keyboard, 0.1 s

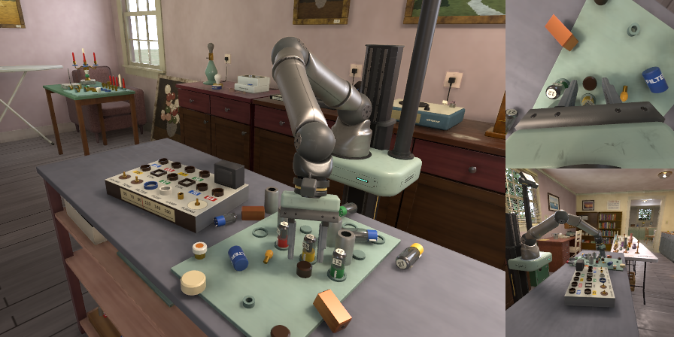R 114 402 546, -5 95 -31, -99 0 15, 46. Base. Camera 460, 1 37 93, 100 -2 0

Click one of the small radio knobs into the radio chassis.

> f6 s1
